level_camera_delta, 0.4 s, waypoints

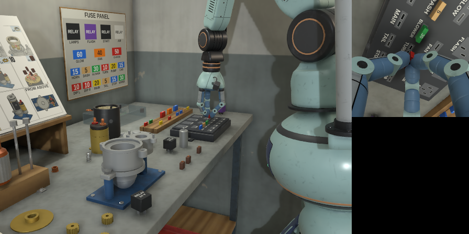R 118 269 1062, -1 100 1, -91 -1 41, 0, tips 0 -9 145, 5 6 144, -5 6 143. Base. Camera 329, 0 26 97, 100 0 0

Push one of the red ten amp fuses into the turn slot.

R500504499499500500543t500532475i467477462m533477463 B500500500
